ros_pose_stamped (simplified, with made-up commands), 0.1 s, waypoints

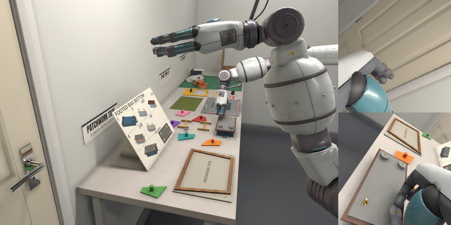R 751 -439 49, -2 -2 -100, 16 99 -3, 7, tips 24 38 133, 27 76 135, 9 54 81. L 838 366 588, 89 -45 -9, -43 -88 19, 119, tips 21 14 152, 30 -130 154, 6 -130 154. Base. Camera 672 1017 636, 26 -89 -36, -96 -28 -1
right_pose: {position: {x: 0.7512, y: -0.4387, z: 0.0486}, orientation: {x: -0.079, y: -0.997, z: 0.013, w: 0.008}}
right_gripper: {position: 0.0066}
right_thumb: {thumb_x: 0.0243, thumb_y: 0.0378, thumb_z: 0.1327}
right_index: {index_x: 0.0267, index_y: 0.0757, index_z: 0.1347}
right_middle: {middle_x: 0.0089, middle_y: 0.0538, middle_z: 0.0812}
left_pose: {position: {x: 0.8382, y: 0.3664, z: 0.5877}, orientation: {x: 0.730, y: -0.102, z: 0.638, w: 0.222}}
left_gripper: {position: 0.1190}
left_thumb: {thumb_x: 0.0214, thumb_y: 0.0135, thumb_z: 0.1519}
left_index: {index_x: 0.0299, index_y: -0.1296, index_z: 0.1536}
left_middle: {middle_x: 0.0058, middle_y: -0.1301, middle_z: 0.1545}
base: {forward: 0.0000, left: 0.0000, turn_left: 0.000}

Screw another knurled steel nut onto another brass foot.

right_pose: {position: {x: 0.7521, y: -0.4421, z: 0.0468}, orientation: {x: -0.383, y: -0.924, z: 0.004, w: 0.000}}
right_gripper: {position: 0.0000}
right_thumb: {thumb_x: 0.0252, thumb_y: 0.0424, thumb_z: 0.1309}
right_index: {index_x: 0.0275, index_y: 0.0701, index_z: 0.1328}
right_middle: {middle_x: 0.0088, middle_y: 0.0552, middle_z: 0.0791}
left_pose: {position: {x: 0.8390, y: 0.3659, z: 0.5877}, orientation: {x: 0.731, y: -0.101, z: 0.638, w: 0.221}}
left_thumb: {thumb_x: 0.0213, thumb_y: 0.0135, thumb_z: 0.1519}
left_index: {index_x: 0.0299, index_y: -0.1295, index_z: 0.1536}
left_middle: {middle_x: 0.0058, middle_y: -0.1300, middle_z: 0.1545}
base: {forward: 0.0000, left: 0.0005, turn_left: 0.000}
